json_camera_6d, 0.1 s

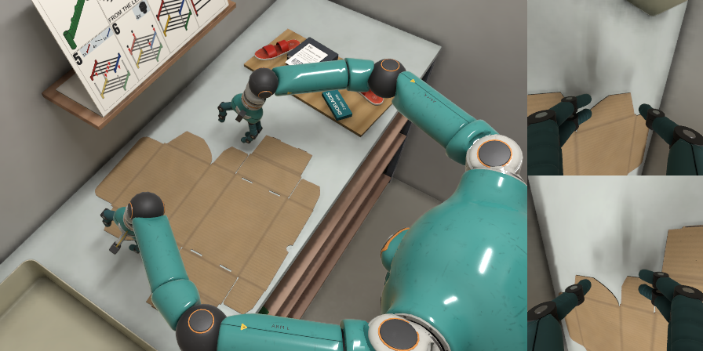R -81 -135 1457, -34 38 86, 81 59 6, 66, tips 0 -42 146, 12 41 147, -12 41 147. L -344 141 1266, -44 30 84, -76 -62 -17, 66, tips 0 42 146, 12 -41 146, -12 -41 146. Base. Camera 1195, 0 -57 -82
{"right": {"position": [-0.081, -0.135, 1.457], "rotation": [0.485, -0.713, 0.507, 0.805, 0.590, 0.060], "gripper": 0.066, "thumb": [0.000, -0.042, 0.146], "index": [0.012, 0.041, 0.147], "middle": [-0.012, 0.041, 0.147]}, "left": {"position": [-0.344, 0.141, 1.266], "rotation": [-0.473, 0.721, -0.507, -0.763, -0.623, -0.173], "gripper": 0.066, "thumb": [0.000, 0.042, 0.146], "index": [0.012, -0.041, 0.146], "middle": [-0.012, -0.041, 0.146]}, "base": [0.000, 0.000, 0.000]}

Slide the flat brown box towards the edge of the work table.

{"right": {"position": [-0.075, -0.125, 1.479], "rotation": [0.487, -0.711, 0.506, 0.803, 0.593, 0.059], "gripper": 0.067, "thumb": [0.000, -0.042, 0.146], "index": [0.012, 0.041, 0.147], "middle": [-0.012, 0.041, 0.147]}, "left": {"position": [-0.341, 0.149, 1.290], "rotation": [-0.473, 0.720, -0.508, -0.763, -0.623, -0.174], "gripper": 0.065, "thumb": [0.000, 0.041, 0.146], "index": [0.012, -0.041, 0.146], "middle": [-0.012, -0.041, 0.146]}, "base": [0.000, 0.000, 0.000]}
